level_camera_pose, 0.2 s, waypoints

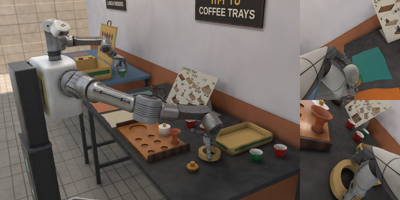R 261 786 1303, 1 100 -1, 19 1 98, 104, tips 9 -11 133, 25 108 136, 6 111 135, -11 107 131. L -236 584 2146, 0 100 0, -70 0 -71, 49, tips 13 -17 134, 26 -82 135, 7 -83 135, -11 -47 60. Base. Camera 828, -1 36 93, 100 4 0
R565697576501600499519501598104t500500500i500500500m500500500r500500500 L441646786500600500430500429049t500500500i500500500m500500500r500500500 B500500500

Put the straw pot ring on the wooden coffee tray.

R565687576500600499519500598090t499511502i500495501m500496500r500497500 L441646786500600500430500429035t500491499i499504499m500505499
